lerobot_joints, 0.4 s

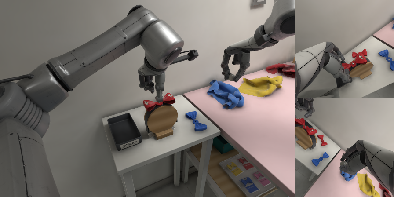R joints 129 101 -117 124 -94 58 -133, 507 -337 215, 1 0 -100, 100 4 1, 13, tips 16 36 134, 26 65 136, 7 66 136, -11 46 62. L joints 89 31 -55 98 -122 97 -109, 594 -76 186, -1 1 -100, -99 12 1, 19, tips 16 -26 123, 17 -76 123, 7 -47 80, -11 -43 72. Torso joints 575. Base. Camera 146 166 520, 75 -36 -56, -48 -88 -7
{"right_j1.pos": 129.2, "right_j2.pos": 100.8, "right_j3.pos": -117.3, "right_j4.pos": 123.7, "right_j5.pos": -94.0, "right_j6.pos": 57.9, "right_j7.pos": -133.3, "right_grip.pos": 13, "right_thumb_x.pos": 16.1, "right_thumb_y.pos": 35.9, "right_thumb_z.pos": 134.4, "right_index_x.pos": 25.5, "right_index_y.pos": 64.7, "right_index_z.pos": 135.8, "right_middle_x.pos": 6.9, "right_middle_y.pos": 65.7, "right_middle_z.pos": 135.7, "right_ring_x.pos": -11.2, "right_ring_y.pos": 45.6, "right_ring_z.pos": 62.0, "left_j1.pos": 88.6, "left_j2.pos": 30.6, "left_j3.pos": -55.3, "left_j4.pos": 97.5, "left_j5.pos": -121.6, "left_j6.pos": 96.5, "left_j7.pos": -109.3, "left_grip.pos": 19, "left_thumb_x.pos": 15.6, "left_thumb_y.pos": -25.9, "left_thumb_z.pos": 122.5, "left_index_x.pos": 17.4, "left_index_y.pos": -75.6, "left_index_z.pos": 123.4, "left_middle_x.pos": 6.7, "left_middle_y.pos": -47.0, "left_middle_z.pos": 80.2, "left_ring_x.pos": -10.8, "left_ring_y.pos": -43.3, "left_ring_z.pos": 71.5, "t1.pos": 575.2, "forward.pos": 0.0, "left.pos": 0.0, "turn_left.pos": 0.0}

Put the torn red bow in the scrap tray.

{"right_j1.pos": 128.7, "right_j2.pos": 106.7, "right_j3.pos": -116.2, "right_j4.pos": 122.6, "right_j5.pos": -91.4, "right_j6.pos": 59.9, "right_j7.pos": -141.9, "right_grip.pos": 0, "right_thumb_x.pos": 17.0, "right_thumb_y.pos": 43.1, "right_thumb_z.pos": 132.5, "right_index_x.pos": 24.7, "right_index_y.pos": 60.5, "right_index_z.pos": 134.6, "right_middle_x.pos": 6.8, "right_middle_y.pos": 61.6, "right_middle_z.pos": 134.3, "right_ring_x.pos": -11.1, "right_ring_y.pos": 45.8, "right_ring_z.pos": 62.7, "left_j1.pos": 88.9, "left_j2.pos": 28.1, "left_j3.pos": -56.4, "left_j4.pos": 94.5, "left_j5.pos": -123.1, "left_j6.pos": 94.7, "left_j7.pos": -109.6, "left_grip.pos": 19, "left_thumb_x.pos": 15.7, "left_thumb_y.pos": -25.9, "left_thumb_z.pos": 122.6, "left_index_x.pos": 17.3, "left_index_y.pos": -75.7, "left_index_z.pos": 123.4, "left_middle_x.pos": 6.6, "left_middle_y.pos": -47.3, "left_middle_z.pos": 80.7, "left_ring_x.pos": -10.7, "left_ring_y.pos": -43.3, "left_ring_z.pos": 72.0, "t1.pos": 575.2, "forward.pos": 0.0, "left.pos": -0.1, "turn_left.pos": 0.0}
